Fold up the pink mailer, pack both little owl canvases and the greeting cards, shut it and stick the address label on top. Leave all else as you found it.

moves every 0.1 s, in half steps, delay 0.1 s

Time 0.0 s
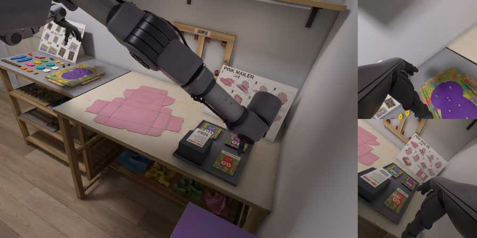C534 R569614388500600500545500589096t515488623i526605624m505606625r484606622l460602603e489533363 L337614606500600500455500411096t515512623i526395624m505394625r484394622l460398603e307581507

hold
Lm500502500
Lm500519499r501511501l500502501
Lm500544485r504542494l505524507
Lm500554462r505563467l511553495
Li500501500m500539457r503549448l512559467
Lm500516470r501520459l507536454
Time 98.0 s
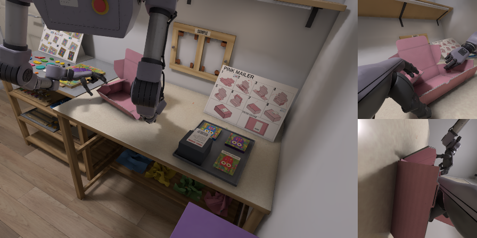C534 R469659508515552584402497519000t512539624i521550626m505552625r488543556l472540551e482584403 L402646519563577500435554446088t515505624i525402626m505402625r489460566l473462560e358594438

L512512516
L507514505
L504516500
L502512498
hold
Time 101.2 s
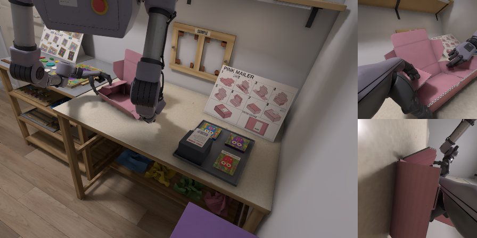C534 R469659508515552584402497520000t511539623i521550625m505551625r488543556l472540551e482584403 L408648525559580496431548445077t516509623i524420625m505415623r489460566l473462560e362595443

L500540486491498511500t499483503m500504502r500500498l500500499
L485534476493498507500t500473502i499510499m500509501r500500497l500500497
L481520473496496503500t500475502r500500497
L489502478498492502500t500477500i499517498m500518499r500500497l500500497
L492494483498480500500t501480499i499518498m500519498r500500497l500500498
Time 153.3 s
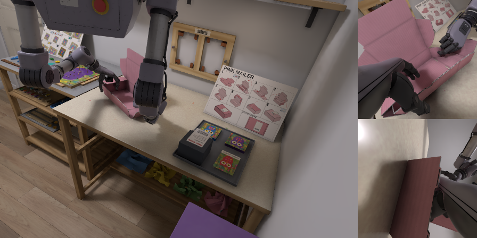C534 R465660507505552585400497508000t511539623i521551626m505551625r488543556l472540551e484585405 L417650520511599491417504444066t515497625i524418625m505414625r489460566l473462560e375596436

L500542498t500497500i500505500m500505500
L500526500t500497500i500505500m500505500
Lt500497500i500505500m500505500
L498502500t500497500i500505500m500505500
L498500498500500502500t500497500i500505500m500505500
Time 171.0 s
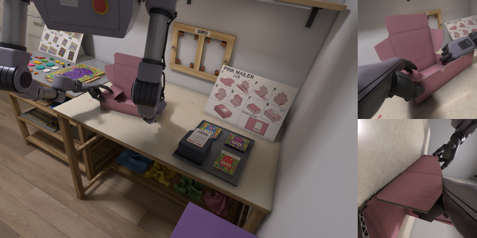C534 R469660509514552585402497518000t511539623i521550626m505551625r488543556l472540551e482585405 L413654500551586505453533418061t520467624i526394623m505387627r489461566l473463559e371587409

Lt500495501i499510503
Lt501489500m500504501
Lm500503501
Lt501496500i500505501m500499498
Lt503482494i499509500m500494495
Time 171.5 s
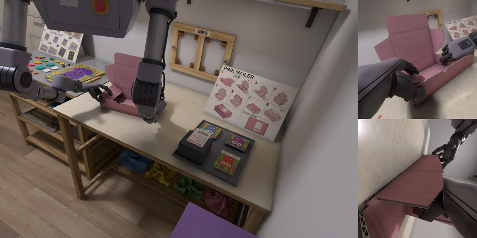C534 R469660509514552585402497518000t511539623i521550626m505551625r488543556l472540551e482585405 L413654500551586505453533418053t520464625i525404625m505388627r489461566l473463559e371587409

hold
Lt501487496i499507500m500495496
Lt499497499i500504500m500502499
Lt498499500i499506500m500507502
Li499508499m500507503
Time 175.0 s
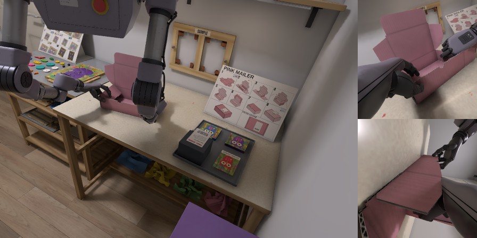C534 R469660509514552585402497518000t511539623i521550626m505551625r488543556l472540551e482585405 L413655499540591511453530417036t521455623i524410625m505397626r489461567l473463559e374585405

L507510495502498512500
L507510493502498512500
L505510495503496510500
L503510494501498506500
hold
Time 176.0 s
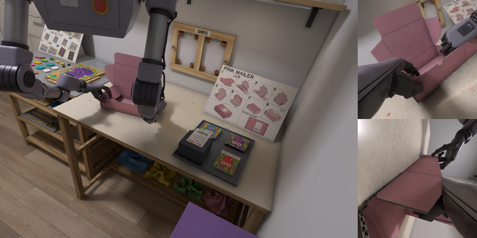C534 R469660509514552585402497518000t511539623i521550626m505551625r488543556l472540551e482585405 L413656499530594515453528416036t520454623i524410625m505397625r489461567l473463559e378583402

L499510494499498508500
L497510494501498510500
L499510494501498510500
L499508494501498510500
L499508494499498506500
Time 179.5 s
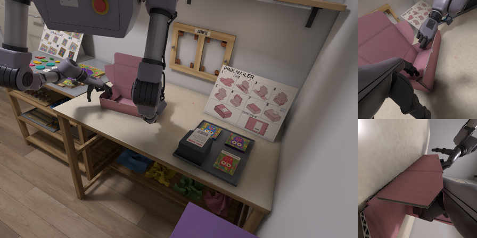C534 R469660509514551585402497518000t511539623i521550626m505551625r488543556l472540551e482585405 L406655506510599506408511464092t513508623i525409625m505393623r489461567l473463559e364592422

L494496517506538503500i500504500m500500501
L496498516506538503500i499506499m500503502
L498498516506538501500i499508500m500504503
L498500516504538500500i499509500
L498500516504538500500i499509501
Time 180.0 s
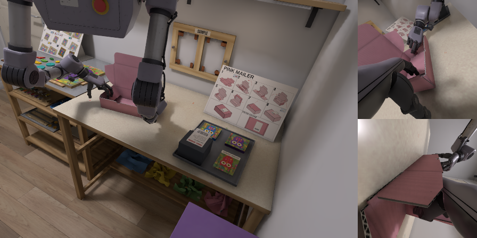C534 R469660509514552585402497518000t511539623i521550626m505551625r488543556l472540551e482585405 L406655510510599508401511497090t513508623i524411624m505394625r489461567l473463559e364594433

L500500514504538500500i499509501
L500500512504534500500i499508501
L499500508504522500500i499506501
Li500504501
Li500502500
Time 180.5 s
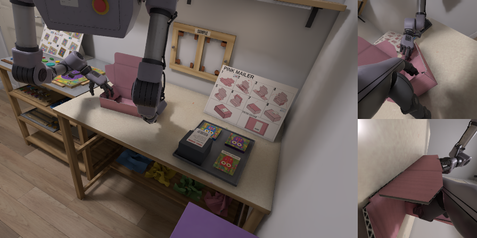C534 R469660509514552585402497518000t511539623i521550626m505551625r488543556l472540551e482585405 L407655512512599509403510520089t513508623i524412626m505395625r489461567l473463559e365596440

Li500500499
Lt502489502i500499499m500507500
Lt503475502i500499498m500514500
Lt504470503
Lt504473501i500501500m500508500
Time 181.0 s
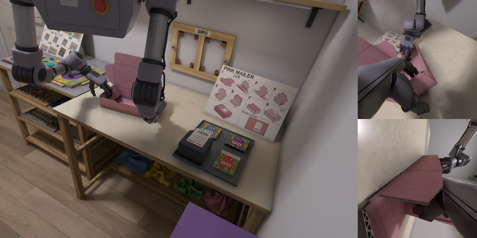C534 R469660509514552585402497518000t511539623i521550626m505551625r488543556l472540551e482585405 L406655512512599509403510520063t516486626i525409623m505407625r489461567l473463559e365596440

Lt503478499i500503501m500504500
Li499506502m500506499
Li499506502m500508499
Li499506502m500509499
hold
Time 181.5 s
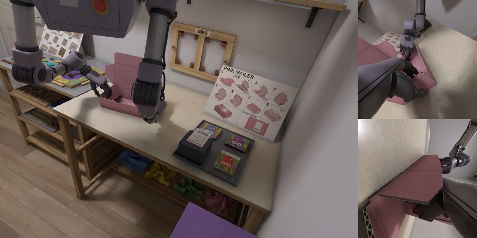C534 R469660509514552585402497518000t511539623i521550626m505551625r488543556l472540551e482585405 L407655512512599509403510520037t519464625i524412626m505412625r489461567l473463559e365596440

L496502501500500500500i500504501m500505500
Li500501499m500502501
Li500498498m500500501
Li501494498m500499501
L498502500i500495498m500498501
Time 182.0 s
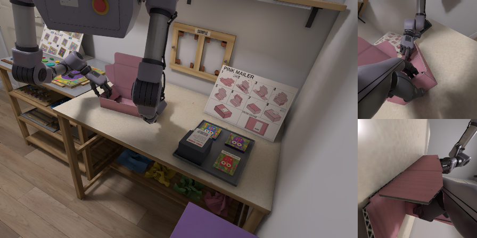C534 R469660509514552585402497518000t511539623i521550626m505551625r488543556l472540551e482585405 L406655512513599509403511520039t519464625i524410624m505411626r489461567l473463559e365596441

L502506500504500502500i500499499m500498500
L504508499509500505500i500502500m500500499
L506508499511502505500i500503501m500502498
L508508499511502505500i500503502m500505498
L508510501511500505500i499505502m500506499
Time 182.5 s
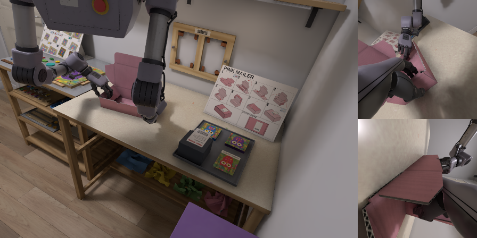C534 R469660509514552585402497518000t511539623i521550625m505551625r488543556l472540551e482585405 L408656513510598516403506522040t519464625i525409624m505410624r489461567l473463559e367596438

L506510499511500505500i499506502m500506500
L506508499513502506500i499507501m500503502
L506508499513502506500m500502503
L506510501511500505500i500504499m500500502
L504512500511502505500i500500499m500496502
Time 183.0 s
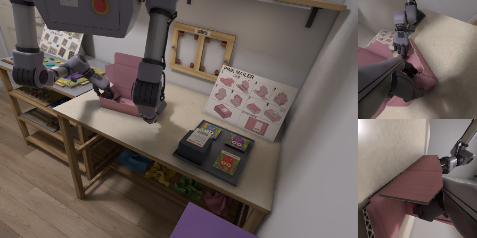C534 R469660509514552585402497518000t511539623i521550625m505551625r488543556l472540551e482585405 L410658513506596526403500523035t519464625i524413626m505414626r489461566l473463559e370595434

L506512501511502505500i500497498m500493500
L506512499511502505500i500496498m500492499
L504512499507500505500i500497499m500498498
Lm500503499
Li500502502
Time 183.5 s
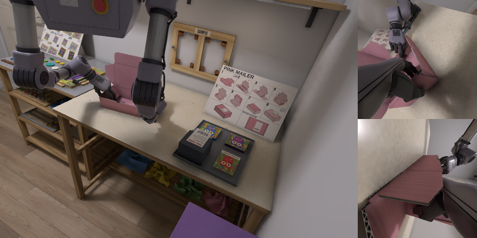C534 R469660509514552585402497518000t511539623i521550625m505551625r488543556l472540551e482585405 L411658514503594534403495523041t519464625i525408623m505408625r489461563l473463559e372595431

Li499506502
L500508496498500500500t496501500i499505502m500501500r500499503
R500508498 L500510496497500496500t496498500i500503501m500504500
R500506498 L500510496497500490500i500501500m500505500
L499510496498500486500t499499500m500505500
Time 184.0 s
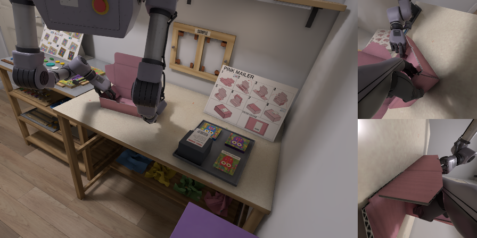C534 R469660509514552584402497518000t511539624i521550626m505551625r488543556l472540551e482585405 L411659513508594534403500523037t515464625i524411625m505414625r489461563l473463559e372595431

R500504498 L499512496498500486500t500501500i500499500m500505500
L499514496498500486500t500501499m500505500
R500502498 L499514496498500486500t501485495i499507500m500505499r500500502l500500499
L499514494496500483500t503471488i499515500m500510498r500499499l500500498
L499516494496500483500t505461481i499520499m500516496r500499498l500500497
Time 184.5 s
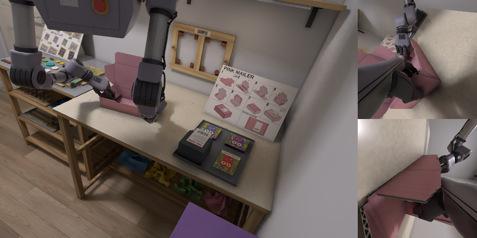C534 R469660510514552584402497518000t512539624i521550626m505551625r488543556l472540551e483585404 L412659514520592533404512523032t514465625i524416626m505420625r489458563l473463558e369595432

L501516494496500483500t506462480i499513499m500512497r500499498
L503516492496500485500t506463482i499513498m500512497r500499498l500500498
L505516493495500489500l500500498
L507516493497500494500t506464482r500500498l500500498
Ll500499498
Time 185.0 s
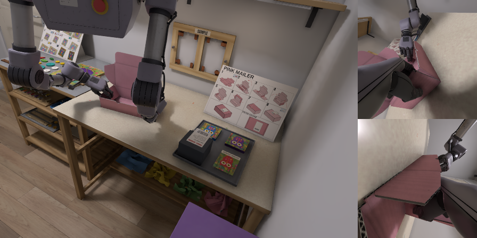C534 R469660510514552584402497518000t512539624i521550626m505551625r488543556l472540551e483585404 L411659514528590533405521523023t513462624i523423625m505425624r488454560l473463555e367595433

Ll500499498
Ll500499498
Ll500499498
hold
Ll500499499
Lt508465482i499507500m500508501
Li499507501m500507502
L509514493
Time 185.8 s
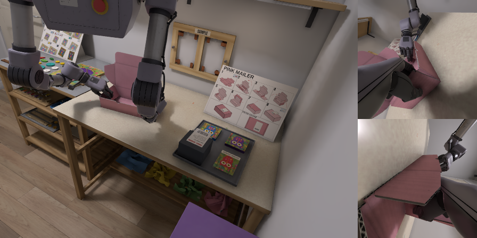C534 R469660510514552584402497518000t512539624i521550626m505551625r488543556l472540551e483585404 L411659513528590533405521523022t514460624i523422627m505424627r488454559l472460551e367595433

hold
hold
Li499508500
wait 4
L505512495t502491497i498519496m500511496r501506506l501502507
L504510497496498500500t504479490i498526493m500517493r501505503l500502505
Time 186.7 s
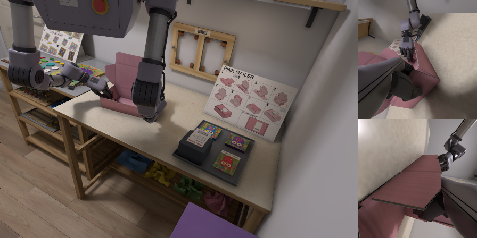C534 R469660510514552584402497518000t512539624i521550626m505551625r488543556l472540551e483585404 L411659513529590533405522524021t514460624i523423628m505424627r488455559l472461551e367595433

L504508497496496500500t506468482i497530491m500522491r500503500l500500502
L500506498498496500500t506465481i498526493m500518494r500499498l500500498
R498506498498500500500 L498504500t507464481i498523493m500515495r500499498l500500498
L498502500498498500500t507466482r500499498l500499498
L498500500
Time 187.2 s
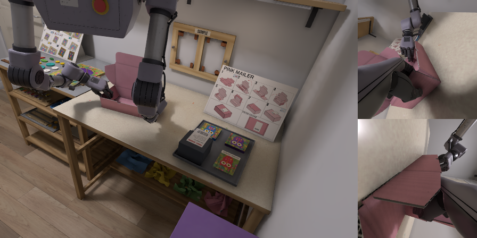C534 R470660510514552584402497518000t512539624i521550626m505551625r488543556l472540551e483585404 L412659513528590533405522521018t513462624i523429627m505429625r488457559l473462554e367595433

Lt507466481r500500498l500499498
hold
hold
Lt507466482r500500498l500499499
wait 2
L500500500503500508500t508465481
L502502500504500519500
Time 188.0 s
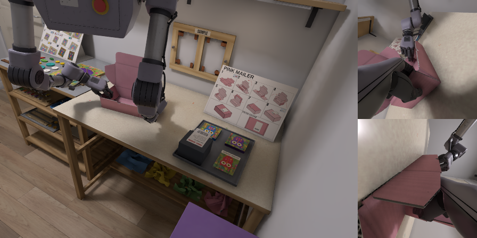C534 R470660510514552584402497518000t512539624i521550626m505551625r488543556l472540551e483585404 L412659513528590532405522521018t513462624i523429627m505429625r488456556l472460551e367595432

L504502499505500523500t507467483i498521494m500513496
L504504499505500523500t506472486i499518495m500510497l500500499
L504506499505498525500t506468484i498520495m500511497
L502506496505498525500t507465481i498521494m500512496
L502508496505500525500t507463480i498522494
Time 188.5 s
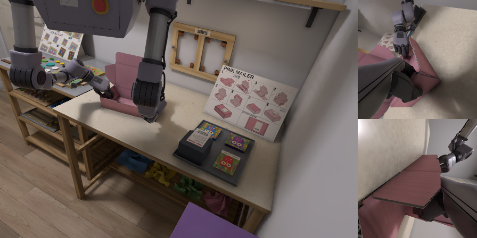C534 R469660510514552584402497518000t512539624i521550626m505551625r488543556l472540551e483585404 L412659513510592537402502521017t514462624i523430626m505431624r488457556l472460550e372594429

L502510498503500523500i498521494
L500510498502500514500t506463480m500511498
Lt506464480m500510498
hold
Lt506463480
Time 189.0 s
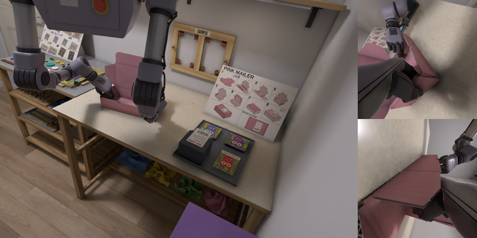C534 R469660510514552584402497518000t512539624i521550626m505551625r488543556l472540551e483585404 L412659513501592539403492521016t514463624i522431626m505432624r488457556l472460550e375594428

L498510498
Rt507534482m500488493
Lt501486495i500499500m500498500
Lt500499500i501494500m500497500
Lt500499500i501493500m500497500
Lt501500500
Li500503500m500504500
Li499508500m500507500
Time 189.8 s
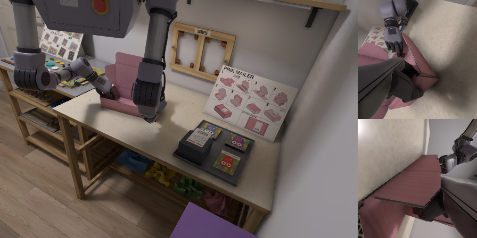C534 R470660510514552584402497518000t511539623i521550626m505551625r488543556l472540551e483585404 L412660513499592539403490521024t514465625i523423626m505427624r488457556l472460550e375594428

hold
hold
Lm500501499
Lm500501498
Lm500502497
hold
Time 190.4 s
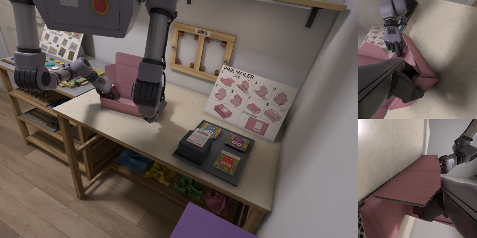C534 R470660510514552584402497518000t511539623i521550626m505551625r488543556l472540551e483585404 L412660513499592539403490521022t514466625i523427626m505430622r488457556l472460550e376594428

Lm500504499
Lm500504500
L496502500498500488500
L494502499493500475500
L492504501492500469500m500499501
L492504501492500469500
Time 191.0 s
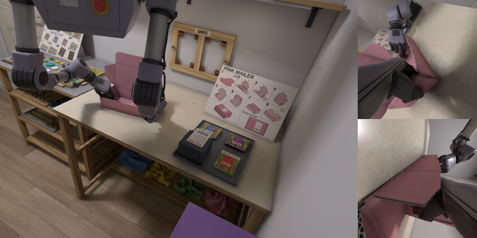C534 R470660510514552584402497518000t511539623i521550626m505551625r488543556l472540551e483585404 L412660513515592535403507521022t514467625i523429626m505430624r488456556l472460550e371595430

L494512501495500477500m500500501
L494520499t501496499
L496526500m500503500
L496530498500500504500m500504499
L498532498500500514500
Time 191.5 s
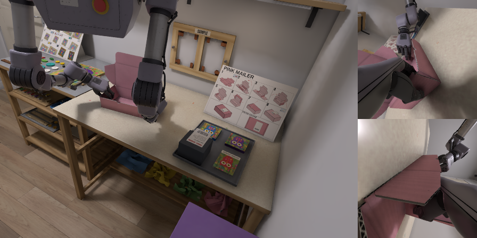C534 R470660510514552584402497518000t511539623i521550626m505551625r488543556l472540551e483585404 L413660513521591536403514522023t514469625i523430626m505431624r488456555l472460550e369595431

L499534496499500522500
L499534496501500524500m500498500
R498504498 L499534496501500524500m500496500
L499532494498500520500
L499528494496500516500m500499500
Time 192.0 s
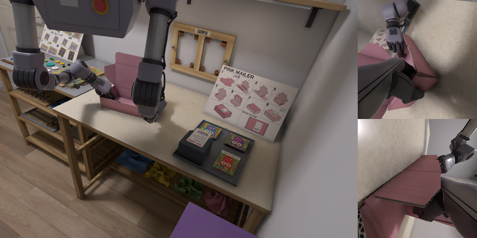C534 R469660510514552584402497518000t511539623i521550626m505551625r488543556l472540551e483585404 L413661514502592540403493521022t514467625i522431626m505429624r488458552l472460550e375594428

L497526494497500510500m500501500
L497524494
hold
hold
L495516493493500491500t501498499i500502499m500501501r501502514l501503509
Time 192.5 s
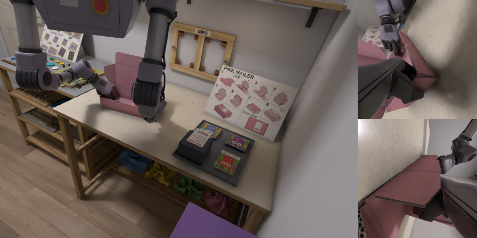C534 R469660510514552584402497518000t511539623i521550626m505551625r488543556l472540551e483585404 L413662514498591541403488521022t514468625i522431626m505430624r488458552l472460550e377594428

L493510495492500483500m500502501
L490506497491500477500m500503501
L490506499491500473500t501498499i500499500m500504500
L488508500490500470500m500504500
L488508502489500472500m500499500
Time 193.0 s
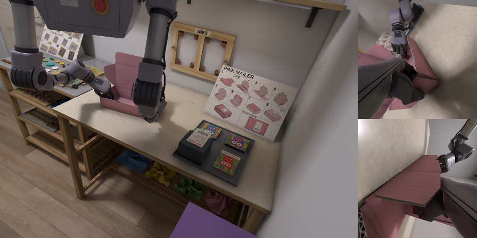C534 R470660509514552584402497518000t511539623i521550626m505551625r488543556l472540551e483585404 L413660513517592536403509521023t515470625i522431625m505433625r488458561l473463559e370595430

L490510503492500481500t502484496i499506499m500506498r500502503l500499499
L494510499495500489500t503470489i499513497m500512495r500501500l500500498
Lt505462482i499517494m500517492r500500498l500500497
Li499512496m500512495
Lt505465482m500510496r500499498l500500498
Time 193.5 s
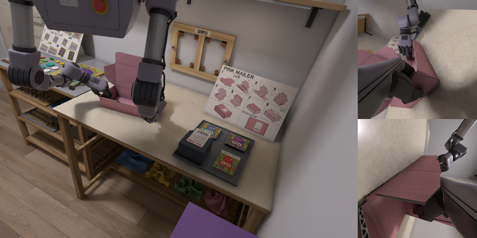C534 R469660510514552584402497518000t511539623i521550626m505551625r488543556l472540551e483585404 L411660514524591535404518521008t515464624i522442623m505440623r488456561l473463556e368595432

Lt505466483r500500498l500500498
L502510496496500498500r500500498l500500498
Ll500499498
Ll500499498
Li499508497r500501499l500499498
Lt506467483i499511497m500510498
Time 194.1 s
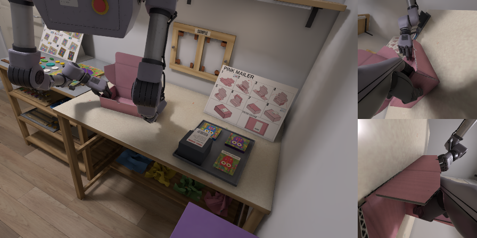C534 R469660510514552584402497518000t511539623i521550626m505551625r488543556l472540551e483585404 L411660514525591534404518522007t514463623i522442623m505440623r488454560l473462552e367595432

Li499513494m500513493
hold
hold
Li499510495m500510494
hold
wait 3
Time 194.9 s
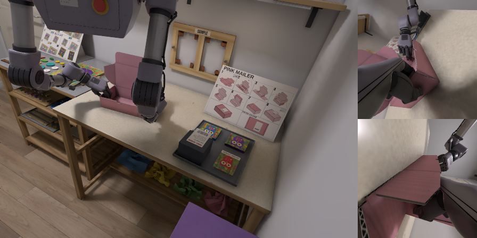C534 R469660510514552584402497518000t511539623i521550626m505551625r488543556l472540551e483585404 L411660514525591534404518522005t515463624i521444622m505442622r488454559l473461552e368595432

hold
L502514496497502494500
L503520494495504491500
L505524495
L507530495
L509532493497500508500
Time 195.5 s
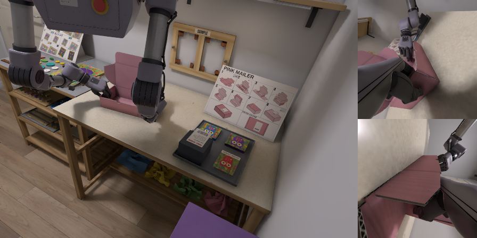C534 R469660510514552584402497518000t511539623i521550626m505551625r488543556l472540551e483585404 L411660514528590534405520524005t515463624i521444622m505442622r488454559l473461552e367595433

L511532491499500520500
L511534491501500526500
L511534489501500526500
L509536489501500526500
L507538491501500524500
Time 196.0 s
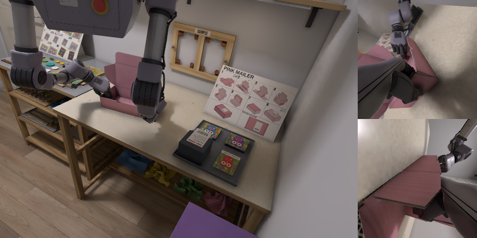C534 R469660510514552584402497519000t511539623i521550626m505551625r488543556l472540551e483585404 L412660514507592539403497524004t515463623i521444621m505443620r488456556l473461552e372595430

L505540491501500520500
L503540490498500514500
L501540490495500505500
L501538490494500497500
L499534490492502485500
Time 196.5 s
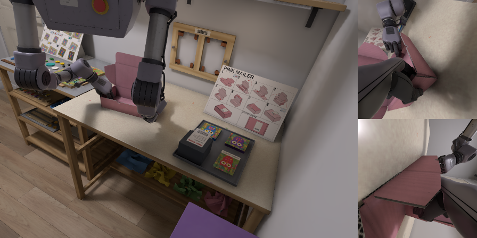C534 R469660510514552584402497519000t511539623i521550626m505551625r488543556l472540551e483585404 L412661514501591541403491523004t515463623i521445621m505444620r488456555l473461552e375594428

L497532492489502474500
L495530491486500468500m500508496
L493530493486500468500
L493534493489500478500
L495538493491500489500
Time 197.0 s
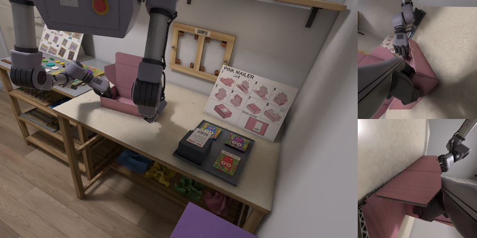C534 R469660510514552584402497518000t511539623i521550626m505551625r488543556l472540551e483585404 L413660514520591537404512524005t514466624i521447620m505446620r488454560l473461552e369595431

L497540494
L497542494
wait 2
Lm500509495
L497542492m500509494
Lm500510493
hold
Lt503479493i501490504m500493505r501506506l500501507
L497534490t503478493i500496503m500499503r501506504l500501506
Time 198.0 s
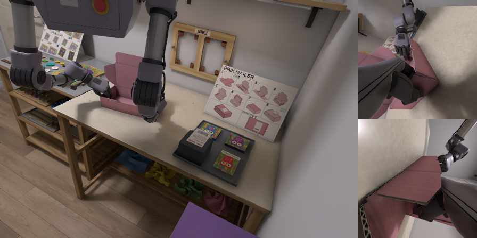C534 R469660510514552584402497518000t511539623i521550626m505551625r488543556l472540551e483585404 L412660514521590537404512524005t514467624i521447620m505446620r488454560l473462552e369595432

L497528490t505466485i500504499m500505499r500504502l500500502
L497520490490500497500t506461482i499511496m500511495r500502501l500500498
L497512492m500509495r500501500
L497506492494500497500r500501500l500500498
L499500492r500501499l500499498
